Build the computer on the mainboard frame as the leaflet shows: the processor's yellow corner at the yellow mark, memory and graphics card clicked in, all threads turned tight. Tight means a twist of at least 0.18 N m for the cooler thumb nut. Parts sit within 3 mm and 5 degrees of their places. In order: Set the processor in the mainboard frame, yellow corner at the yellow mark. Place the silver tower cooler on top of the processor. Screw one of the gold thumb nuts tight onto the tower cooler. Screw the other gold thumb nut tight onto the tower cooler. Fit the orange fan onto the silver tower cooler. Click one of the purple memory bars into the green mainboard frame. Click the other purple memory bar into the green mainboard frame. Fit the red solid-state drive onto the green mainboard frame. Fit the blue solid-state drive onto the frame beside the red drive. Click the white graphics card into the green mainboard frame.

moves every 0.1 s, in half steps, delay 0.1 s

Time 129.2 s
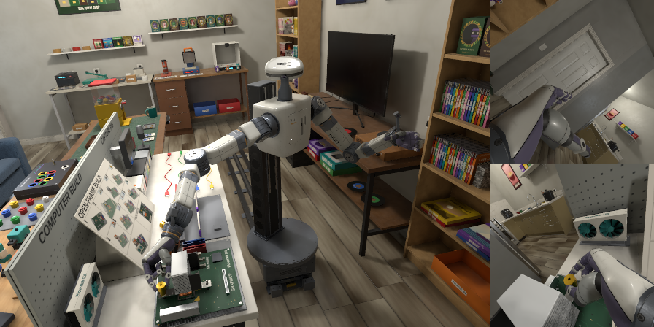C525 R426668412533555423407504463007t511533622i516565626m506545563r490542556l478542551e438633541 L646621538428483433431519570096t515512623i521394624m504394625r487393622l472396602e638683649

Rt508524491i505469487
Rt503510497i501488496
Rt500499500i500501500
Rt500497500i500503500
Rt500496500i500505500
Rt502493500i500507499m500500503r500498503l500500502
Rt503492501i500504499m500498507r500498506l501498505
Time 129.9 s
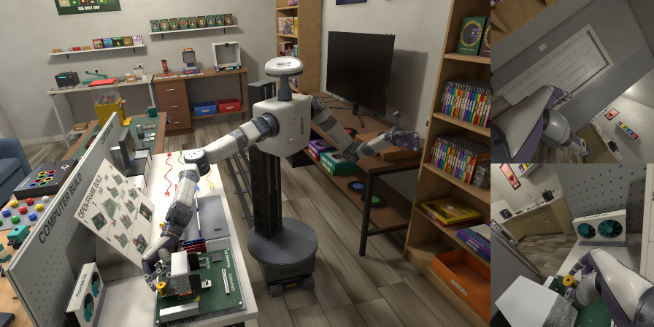C525 R425668413533555423407504463014t511528623i515569626m506545563r490542556l478542551e438633541 L646621538427483433431519570096t515512623i521394624m504394625r487393622l472396602e638683649

Rt504494502i500501500m500498508r500499505l501497505
Rt502499501m500499507r500500503l501498505
Rm500500505r500500502l500500503
Rm500500502r500500502l500500502
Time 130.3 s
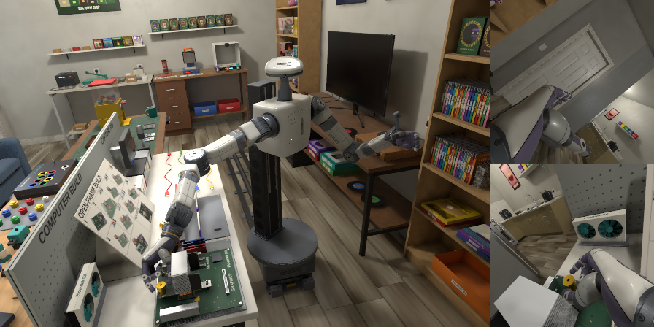C525 R425668412533555423407504463020t515522624i516571626m506543572r490541561l479539557e438633541 L646621538427483433431519570096t515512623i521394624m504394625r487393622l472396602e638683649

Ri499499499m500500502r500500502l500500502
Rr500500502
Rr500500502
Rr500500502
hold
R500492500e500494500 L500492500e500492500
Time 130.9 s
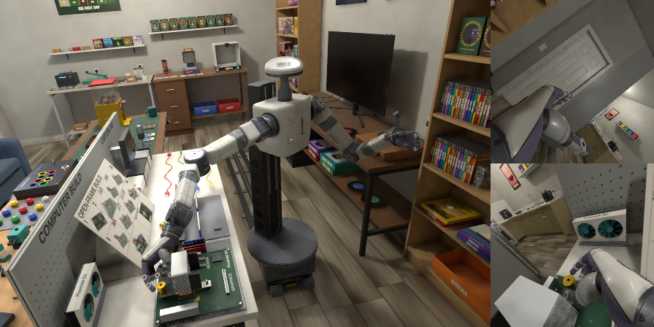C525 R425668412533555423407504463019t515523624i515571625m506543574r490540565l478540559e438633541 L646621538427483433431519570096t515512623i521394624m504394625r487393622l472396602e638683649

R500480500r500500501e500480500 L500478500e500478500
R500462500e500464500 L500462500e500462500
R500450502e499456502 L500450500e502454500
R500442502e499456502 L500444500e503450497
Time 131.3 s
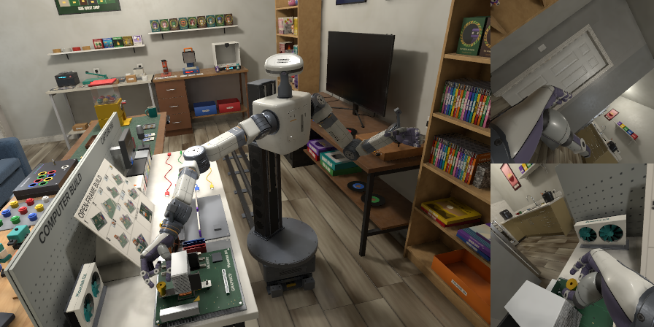C525 R426661412533554423407504463019t515523624i515571625m506543574r490540566l478540559e438627541 L646614538428483433431519570096t515512623i521394624m504394625r487393622l472396602e638677649

R500450500e500456500 L500448500e502452500
R500456498e500454500 L500454500e500454500
R500456498e500454500 L500456500e500456502
R500456500e498456500 L500458500e500458500
